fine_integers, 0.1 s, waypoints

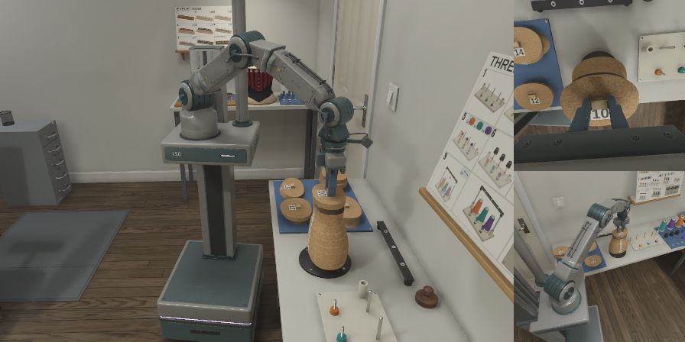R 498 490 244, 0 0 -100, 99 13 0, 27. Base. Camera 1455 407 740, -90 -12 -42, -12 99 -2
49816,48976,24372,20674,23642,-19,2688,0,0,0

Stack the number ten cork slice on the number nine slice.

49847,49035,23609,20688,23588,-84,1883,-6,1,4
